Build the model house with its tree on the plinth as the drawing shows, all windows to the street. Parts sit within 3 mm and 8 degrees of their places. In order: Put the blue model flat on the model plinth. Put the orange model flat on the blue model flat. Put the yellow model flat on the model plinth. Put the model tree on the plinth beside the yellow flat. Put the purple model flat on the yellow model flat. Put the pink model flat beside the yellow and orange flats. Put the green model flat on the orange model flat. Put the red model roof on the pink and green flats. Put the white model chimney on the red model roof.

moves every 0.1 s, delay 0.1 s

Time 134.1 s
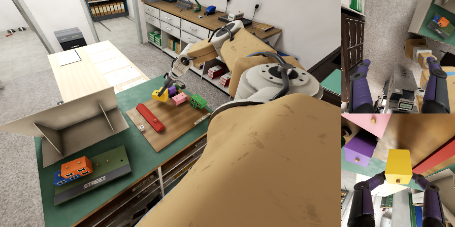C549 R486634415454587520461501408042t500471646i500529646e548543361 L363509194500600500557500583126t500575646i500426647e421479193 E444549

R500482498
R500492499
R500497499
hold
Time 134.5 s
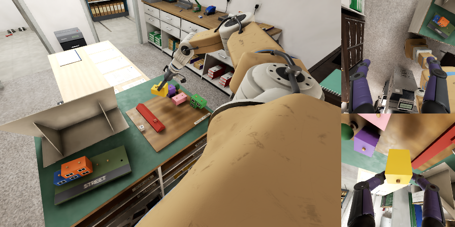C549 R487629416454587520461501408042t500471646i500529646e549541361 L363509194500600500557500583126t500575646i500426647e420479193 E444549

hold
B499505497
B498515490
B496526483
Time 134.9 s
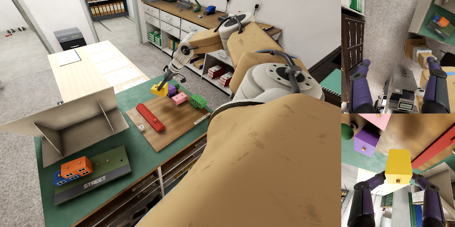C549 R486629415454587520461500408042t500471646i500529646e549541358 L363508194500600500557500582126t500575646i500426647e419479191 E444549

B495536476
B494545470
B493553465
B492557462
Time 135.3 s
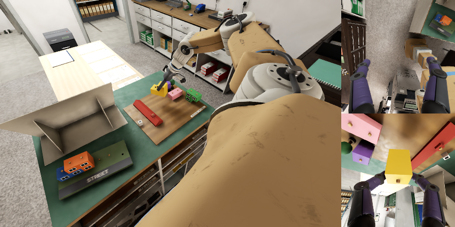C549 R486628415454587520461501408042t500471646i500529646e549540357 L362509193500600500556500583126t500575646i500426647e418479190 E444549

B492561459
B492564458
B492564459
B492561460
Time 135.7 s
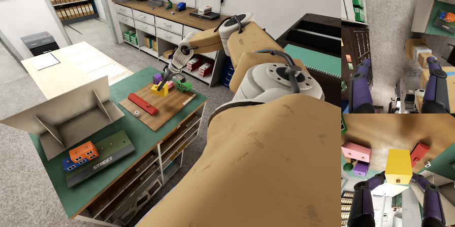C549 R486629415454587520461500408042t500471646i500529646e549541356 L362509194500600500557500583126t500575646i500426647e418479191 E444549

B492555463
B493551466
B494543472
B495533479
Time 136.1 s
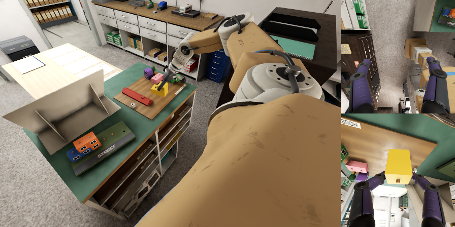C549 R487628416454587520461501408042t500471646i500529646e549541359 L363509195500600500557500582126t500575646i500426647e419479193 E444549

B496524485
B498512492
B500505495
B503506493
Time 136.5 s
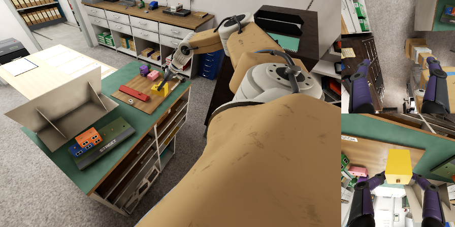C549 R487628416454587520461501408042t500471646i500529646e549541362 L363509195500600500556500583126t500575646i500426647e421479195 E444549

B507513488
B510520481
B514526474
B517533467
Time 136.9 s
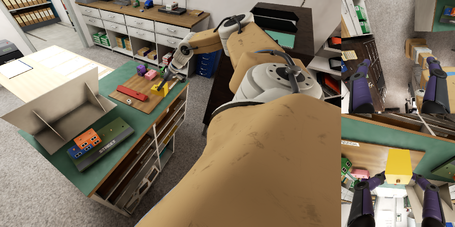C549 R486629415454587520461500408042t500471646i500529646e548541358 L362509194500600500556500583126t500575646i500426647e417479192 E444549

B520539462
B523544457
B525548452
B527552448
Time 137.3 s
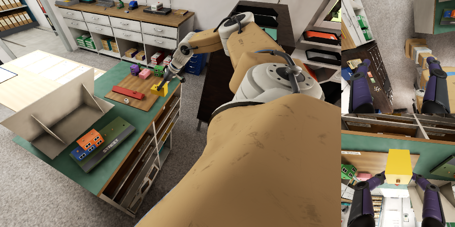C549 R486629415454587520461501408042t500471646i500529646e548541358 L362509194500600500557500582126t500575646i500426647e417479193 E444549

B530558443
B531559442
B533561439
B534563438
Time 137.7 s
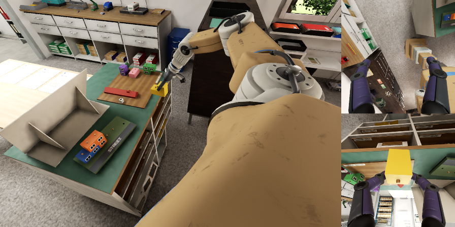C549 R486628415454587520461501408042t500471646i500529646e548541358 L362509194500600500556500583126t500575646i500426647e415479193 E444549

B534564437
B534563438
B534562438
B533561439
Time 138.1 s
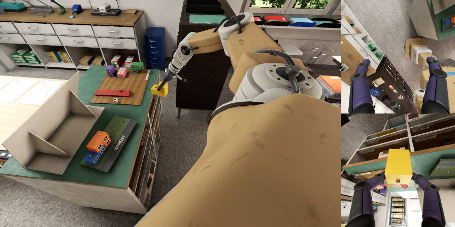C549 R486629416454587520461500408042t500471646i500529646e548541358 L363509194500600500557500583126t500575646i500426647e416479194 E444549

B532560441
B530557443
B527551449
B525548453
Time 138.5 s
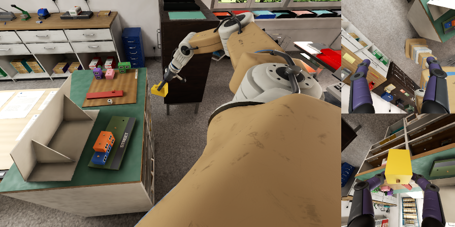C549 R487628416455587520461501408042t500471646i500529646e549541359 L363509194500600500557500582126t500575646i500426647e418479194 E444549

B523544456
B519538462
B517534467
B513526475
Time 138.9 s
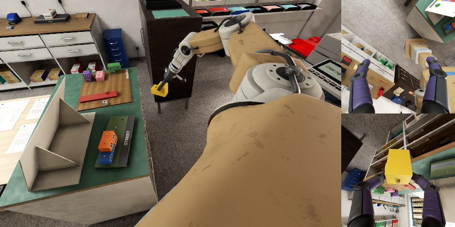C549 R487629416455587520461501408042t500471646i500529646e550541360 L363509194500600500557500582126t500575646i500426647e419479194 E444549

B510520481
B506512488
B503506494
hold
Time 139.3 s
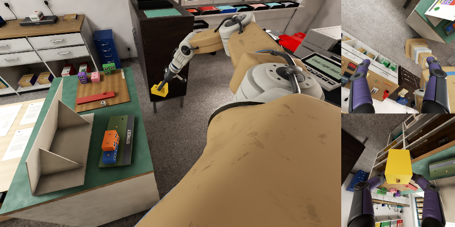C549 R487628416454587520461501408042t500471646i500529646e550541361 L363509194500600500557500582126t500575646i500426647e421478194 E444549

hold
hold
hold
hold
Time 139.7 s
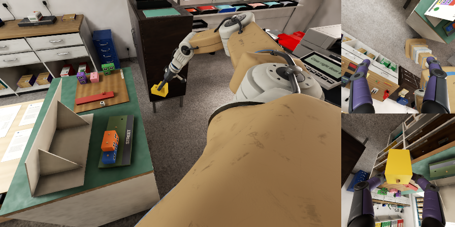C549 R486629415454587520461500408042t500471646i500529646e549541360 L363509194500600500557500582126t500575646i500426647e420479193 E444549

hold
hold
hold
R497485495500505500500
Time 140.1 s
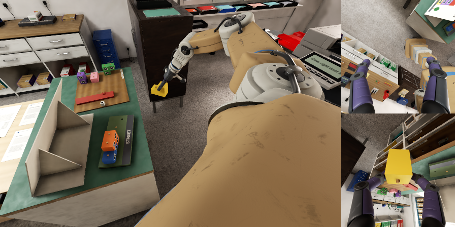C549 R486629415454587520461500408042t500471646i500529646e549541361 L363509194500600500557500583126t500575646i500426647e421479193 E444549

R493472490500511500500
R488462486500514500500
R485458483500515500500
R482457479500516500500
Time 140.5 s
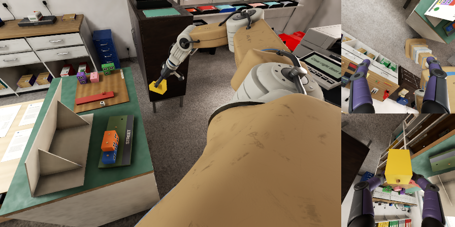C549 R483617412458587527446500416042t500471646i500529646e553536360 L363509194500600500557500583126t500575646i500426647e420479193 E444549

R478458476500517500500
R473462473500518500500
R472469471500517500500e466480503
R468475467500518500500
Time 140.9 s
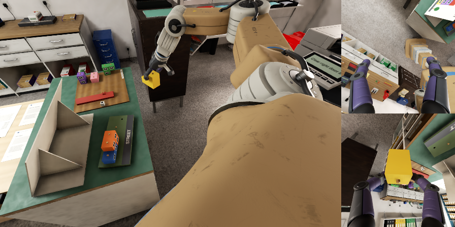C549 R473601402466586537427500432042t500471646i500529646e546529361 L363509194500600500557500582126t500575646i500426647e420479193 E444549

R466483464499518500500
R464493462499516500500
R464501462500515500500e437485489
R465508463500514500500e435484482
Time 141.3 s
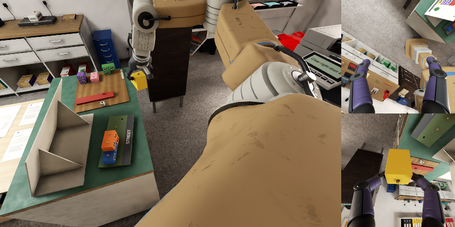C549 R459596388476587544412500452042t500471646i500529646e524522359 L363509194500600500557500583126t500575646i500426647e421479193 E444549

R466512464500513500500e437489477
R467517465500512500500e441501475
R470521467500511500500e445508472
R471526468500511500500e448512468
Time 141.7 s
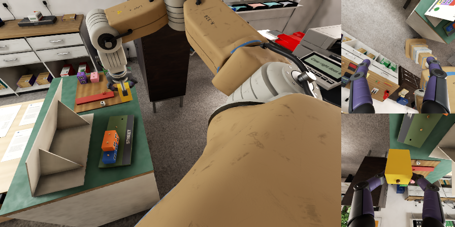C549 R444603373485586548405500470042t500471646i500529646e499521349 L363509194500600500557500583126t500575646i500426647e421478194 E444549

R472528470500510501500
R474529472500508501500
R477530474500507500500
R481527478500506500500
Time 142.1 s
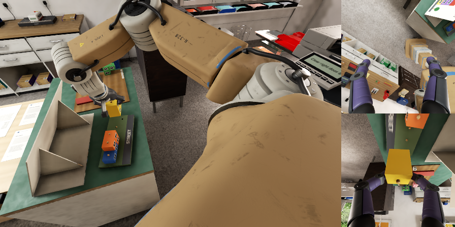C549 R432616361492587549401500484042t500471646i500529646e481531334 L363509194500600500557500582126t500575646i500426647e422478194 E444549

R487520485500505501500
R494511492
R500504497
R502500500
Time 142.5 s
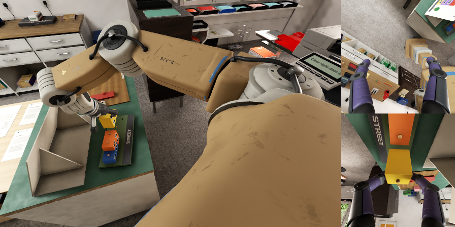C549 R427624356495587550401500490042t500471646i500529646e476537328 L363509194500600500557500583126t500575646i500426647e422478194 E444549

hold
hold
hold
hold
hold
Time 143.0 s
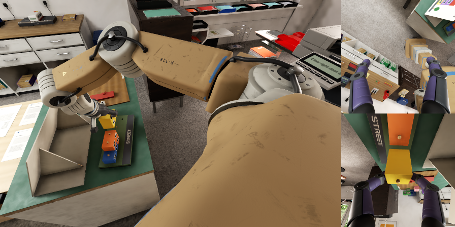C549 R427624356495587550401500489042t500471646i500529646e476537328 L363509194500600500557500583126t500575646i500426647e422478194 E444549

R503498500
R504499501
hold
hold
hold
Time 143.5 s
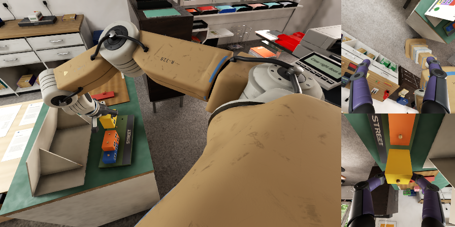C549 R427625356495587550401500489042t500471646i500529646e476537329 L363509194500600500557500583126t500575646i500426647e422478194 E444549

R501503501501501500500
R501509503501501499500
R502513503
R502516502
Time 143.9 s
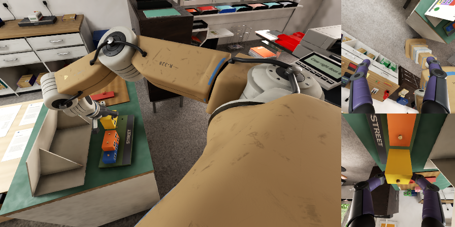C549 R427629357496586550400501490042t500471646i500529646e475541327 L363509194500600500557500583126t500575646i500426647e422478194 E444549

R502522500
R502526499
R502526498
R502524496
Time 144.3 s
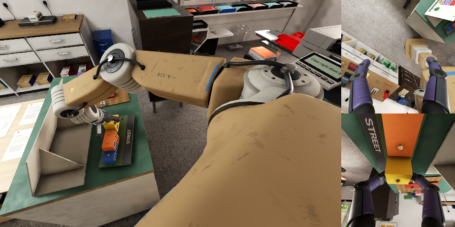C549 R427640357496586550400501490042t500471646i500529646e474549324 L363509194500600500557500583126t500575646i500426647e422478194 E444549

R502518497
R502514498
R503507500
hold
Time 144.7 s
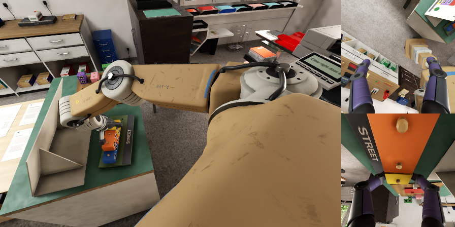C549 R427647357496586551400501490042t500471646i500529646e474555321 L363509194500600500557500583126t500575646i500426647e422478194 E444549

hold
Rt500509498i500487497
R502498500t500499500i500499500
Rt500498500i500502500
R503495500t500496500i500504500
R503484500t500490500i500510500
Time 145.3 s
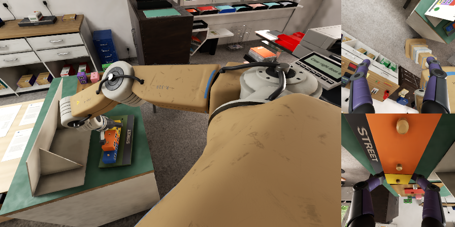C549 R427646357496586551400501490047t500468646i500532646e474554321 L363509194500600500557500583126t500575646i500426647e422479194 E444549

R503472503t500488500i500513500
R506467516500496500500i500509500
R510467530500491500500t500496500i500504500
R513471535500486500500t500499500
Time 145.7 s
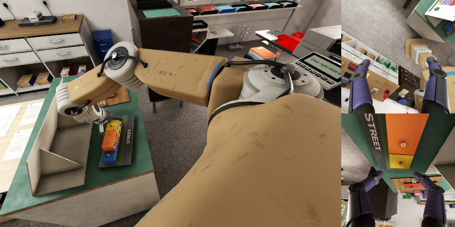C549 R428634363492586551401501484070t500456646i500543646e479544332 L363509194500600500557500583126t500575646i500426647e422478194 E444549

R515476533500482500500
R516482525500481500500
R516485517500481501500e536489532
R514488509500481501500
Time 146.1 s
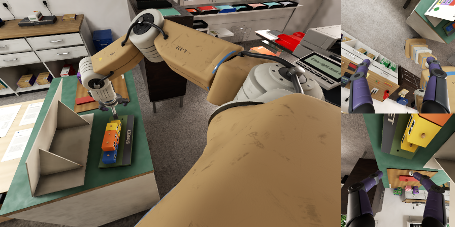C549 R434626374478586547410501457070t500456646i500543646e494535347 L363509194500600500557500583126t500575646i500426647e421478193 E444549

R513490505500481501500
R513492498500481500500e531498518
R512493493500481500500e530502516
R511495484500481501500e527499512
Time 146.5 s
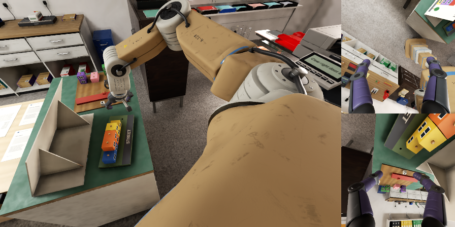C549 R438623374466585539425500434070t500456646i500543646e508533356 L363509194500600500556500583126t500575646i500426647e421479193 E444549

R510496477500482501500e521497508
R507498471500485500500
R503498471500489500500
R501498480
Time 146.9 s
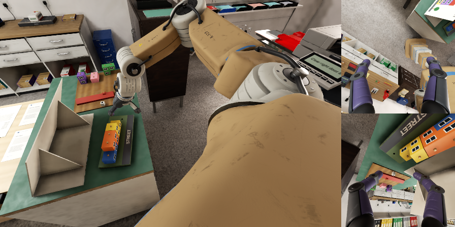C549 R441622363457585531442500419070t500456646i500543646e514532358 L363509194500600500557500583126t500575646i500426647e421479193 E444549

R501498493500498500500
hold
hold
hold
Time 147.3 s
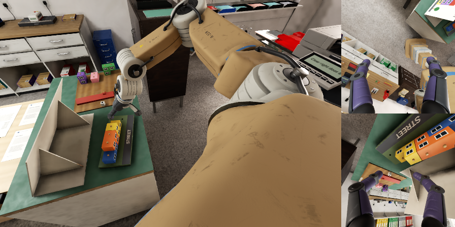C549 R441622361457585530443500418070t500456646i500543646e514532358 L363509194500600500557500583126t500575646i500426647e421479193 E444549

hold
R500499498
hold
hold
hold
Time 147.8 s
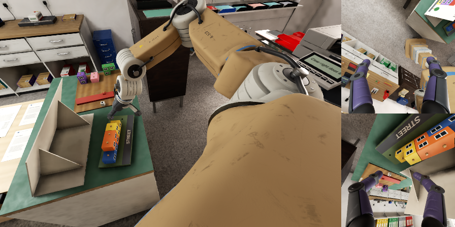C549 R441622361457585530443500418070t500456646i500543646e514532358 L363509194500600500557500583126t500575646i500426647e421479193 E444549

hold
B499498502
B498495505
R501498499 B497492507
B495489509
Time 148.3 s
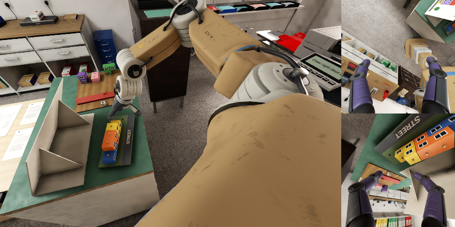C549 R441622361457585530443501418070t500456646i500543646e514532358 L363509194500600500557500583126t500575646i500426647e422478194 E444549

B494487512
B493484515
B492482517
B491479519
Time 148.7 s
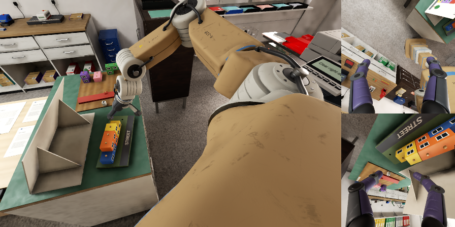C549 R441622361457585530443500418070t500456646i500543646e514532358 L363509194500600500557500583126t500575646i500426647e421478194 E444549

B490476522
B489474523
B488472526
B487469529
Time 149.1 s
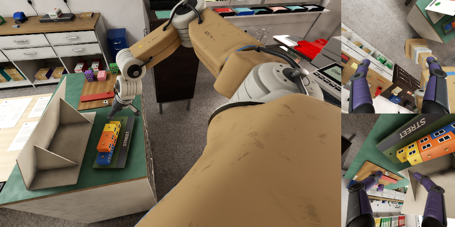C549 R441622361457585530443500418070t500456646i500543646e514532358 L363509194500600500557500582126t500575646i500426647e421478194 E444549

B486467530
B485465532
B484462535
B483459536
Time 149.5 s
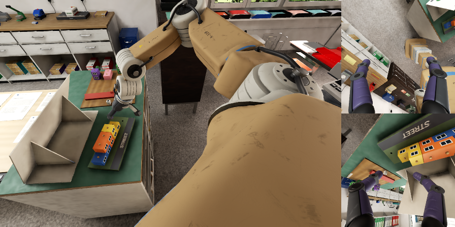C549 R441622361457585530443501418070t500456646i500543646e514532358 L363509194500600500557500583126t500575646i500426647e421479194 E444549

B483458538
B482457539
B481454541
B481452543
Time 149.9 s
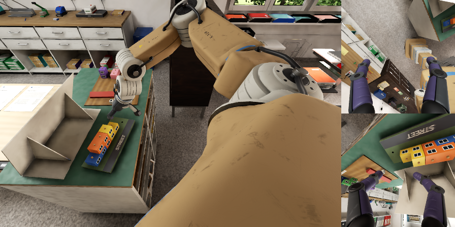C549 R440622361457585530443500418070t500456646i500543646e514532358 L363509194500600500557500582126t500575646i500426647e421479194 E444549

B480450545
B479449546
B479448547
B479447548
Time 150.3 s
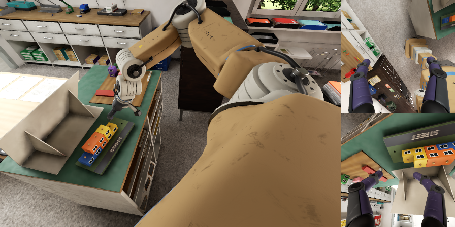C549 R440622361457585530443500418070t500456646i500543646e514532358 L363509194500600500557500583126t500575646i500426647e421479194 E444549

B478445550
B477444551
B477443551
B477441552
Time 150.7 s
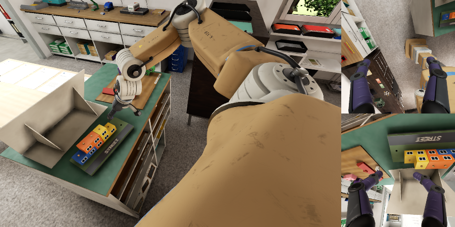C549 R440622361457585530443501418070t500456646i500543646e514532358 L363509194500600500557500583126t500575646i500426647e421479194 E444549

B477441553
B477442553
B476439555
L502499499 B477440554
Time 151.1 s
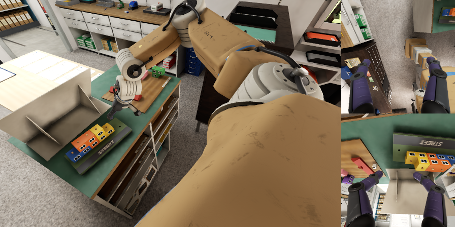C549 R440622361457585530443500418070t500456646i500543646e514532358 L363509194500600500557500582126t500575646i500426647e421479194 E444549

B476438555
B476440554
B475438556
B476438556
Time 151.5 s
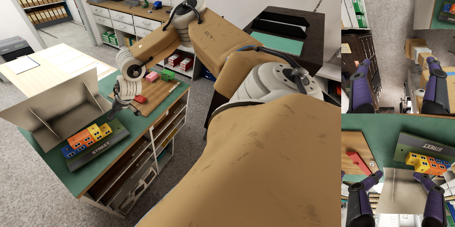C549 R440622361457585530443500418070t500456646i500543646e514532358 L363509194500600500557500583126t500575646i500426647e421479194 E444549

B476439555
B476439555
B477440554
B477440554
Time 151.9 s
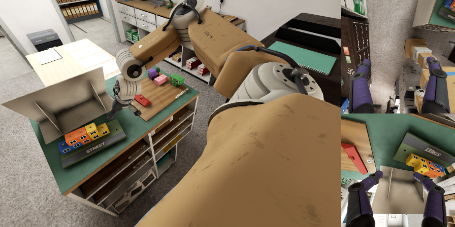C549 R440622361457585530443500418070t500456646i500543646e513532358 L363509194500600500556500583126t500575646i500426647e421479194 E444549

B476441553
B477443551
B477443551
B478443551
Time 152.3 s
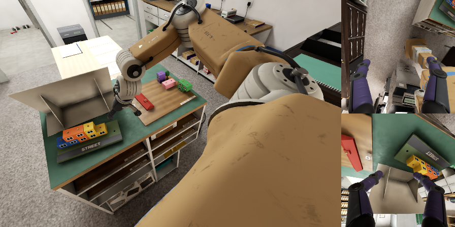C549 R440622361457585530443500418070t500456646i500543646e514532358 L363509194500600500556500583126t500575646i500426647e421479194 E444549

B479446549
B478446549
B479448547
B480449546
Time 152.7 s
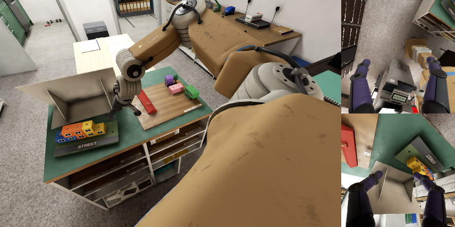C549 R440622361457585530443500418070t500456646i500543646e513532358 L363509194500600500557500583126t500575646i500426647e421479194 E444549

B480451544
B481453543
B481454541
B482457539
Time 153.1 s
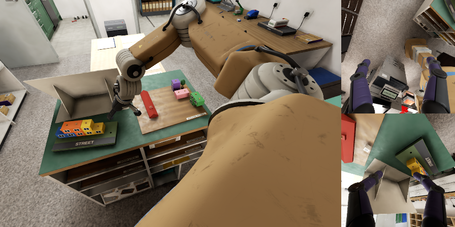C549 R440622361457585530443500418070t500456646i500543646e513532358 L363509194500600500557500583126t500575646i500426647e421479193 E444549

B483458538
B484461535
B485463534
B486466531
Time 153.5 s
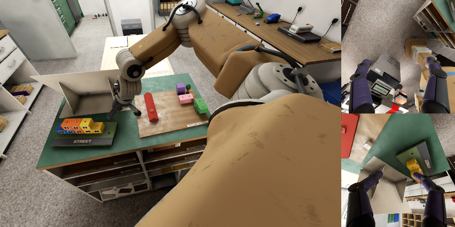C549 R440622361457585530443500418070t500456646i500543646e513532358 L363509194500600500557500583126t500575646i500426647e420479193 E444549

B486467529
B487470527
B488472526
B489475523
